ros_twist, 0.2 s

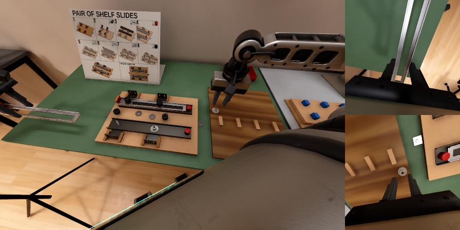R 309 -333 47, 1 0 -100, 58 81 0, 29. L 555 344 77, 0 0 -100, -84 54 0, 38. Base. Head -25 54. Camera 106 -30 392, 53 -24 -81, -42 -91 0

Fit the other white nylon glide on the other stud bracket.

right_twist: {linear: {x: -0.004, y: 0.006, z: -0.027}, angular: {x: 0.00, y: 0.03, z: 0.17}}
right_gripper: {position: 0.029}
left_twist: {linear: {x: 0.000, y: 0.000, z: 0.000}, angular: {x: 0.00, y: 0.00, z: 0.00}}
left_gripper: {position: 0.030}
cmd_vel: {linear: {x: 0.000, y: 0.000}, angular: {z: 0.00}}
head: {pan: 0.00, tilt: 0.00}
